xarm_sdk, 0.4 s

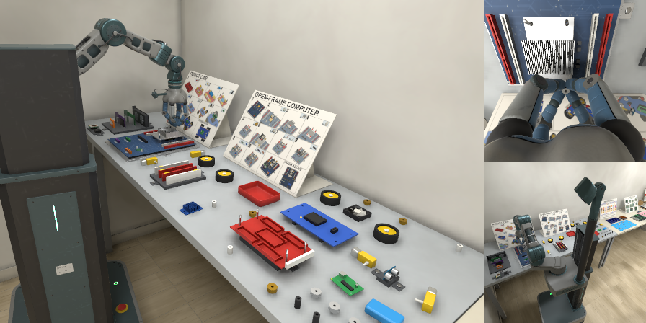R 299 -512 77, -1 0 -100, 82 -57 -1, 8, tips 0 -12 157, 14 0 157, 0 15 156, -13 0 157. Base. Camera -1236 -57 558, 82 -43 -39, -45 -89 5
arm.set_servo_cartesian([298.9, -511.9, 76.9, -179.5, 0.1, 55.5])
arm.set_gripper_position(41)
arm.move_thumb(0.0, -12.1, 156.7)
arm.move_index(13.6, 0.0, 156.8)
arm.move_middle(0.0, 14.6, 156.3)
arm.move_ring(-13.2, 0.0, 157.0)
base.move(0.0, 0.0, 0.0)

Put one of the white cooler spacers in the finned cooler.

arm.set_servo_cartesian([299.5, -511.6, 65.8, -179.5, 0.1, 55.5])
arm.set_gripper_position(0)
arm.move_thumb(0.0, -3.3, 151.8)
arm.move_index(-1.3, 0.0, 148.9)
arm.move_middle(0.0, 0.9, 148.5)
arm.move_ring(0.6, 0.0, 148.9)
